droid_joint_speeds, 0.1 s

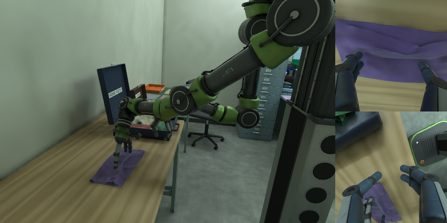R joints -7 -9 118 -18 -73 -153, 465 -206 898, 0 0 -100, -94 34 0, 40, tips 0 -29 146, 12 28 147, -12 28 147. L joints -32 44 35 -35 -98 -58, 615 -40 849, 4 -1 -100, 4 100 -1, 122, tips 0 70 145, 12 -69 147, -12 -69 147. Torso joints 679. Base. Camera 291 768 1356, 14 -94 -31, -99 -16 5

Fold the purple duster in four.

[0.00, 0.00, 0.00, 0.00, 0.00, 0.00, 0.68, 0.000, 0.000, 0.000, 0.000, 0.000, 0.000, 0.000, 0.000, 0.000, 0.00, 0.00, 0.00, 0.00, 0.00, 0.00, 0.04, 0.000, 0.000, 0.000, 0.000, 0.000, 0.000, 0.000, 0.000, 0.000, 0.000, 0.000, 0.000, 0.00]
